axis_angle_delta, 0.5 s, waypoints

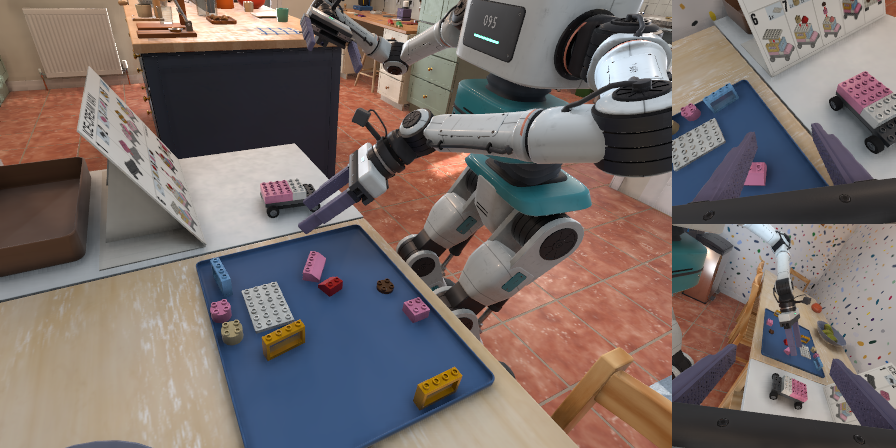R 427 -212 1033, 2 95 -31, 91 11 40, 128. L 549 188 825, 71 -17 -68, -24 -97 0, 75. Camera 642 804 1233, -19 -80 -57, -98 20 5

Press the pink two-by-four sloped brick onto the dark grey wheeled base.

right position: 0.0 0.0 0.0; rotation: -0.86 0.15 0.49 0.1
left position: -0.2 7.3 -1.3; rotation: -0.02 0.01 -1.00 7.6
